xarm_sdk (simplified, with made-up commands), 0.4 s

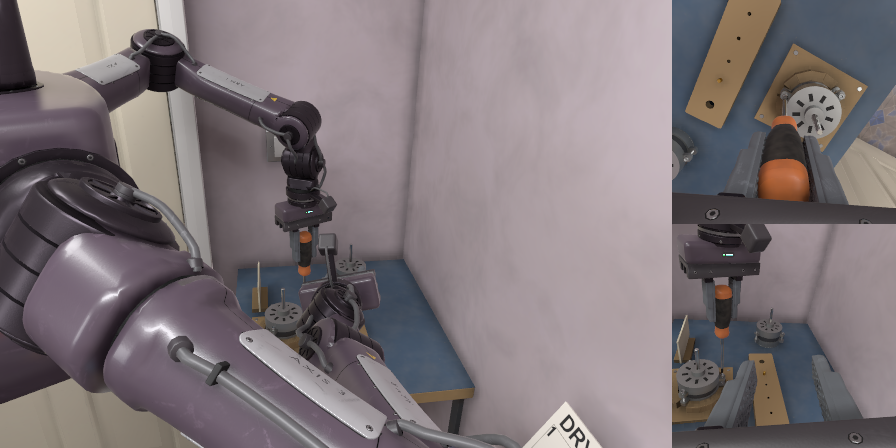R 464 -19 295, 66 71 -27, 75 -60 26, 44. L 524 207 221, 1 1 -100, -100 7 -1, 29. Base. Camera 48 -554 707, 54 73 -42, 81 -59 1
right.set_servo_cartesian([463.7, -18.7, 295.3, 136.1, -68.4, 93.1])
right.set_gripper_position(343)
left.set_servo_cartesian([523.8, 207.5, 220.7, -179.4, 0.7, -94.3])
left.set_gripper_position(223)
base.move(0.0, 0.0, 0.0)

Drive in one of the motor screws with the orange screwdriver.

right.set_servo_cartesian([463.6, -18.9, 295.1, 136.1, -68.4, 93.1])
left.set_servo_cartesian([524.1, 208.3, 221.0, -179.2, 0.4, -39.4])
left.set_gripper_position(5)
base.move(0.1, 0.0, 0.0)
